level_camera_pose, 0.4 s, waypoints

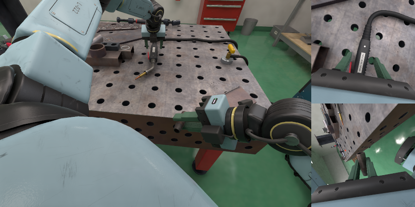R 65 297 219, -69 56 45, 47 83 -31, 19. L -9 336 758, 1 89 46, 100 0 -2, 65. Camera 386, 0 72 69, 100 0 0
R516574305431556545547583469019 L498584439501589546600500498065

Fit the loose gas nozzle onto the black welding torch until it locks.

R516574305431556545547583469000 L497592442501589546600500498065
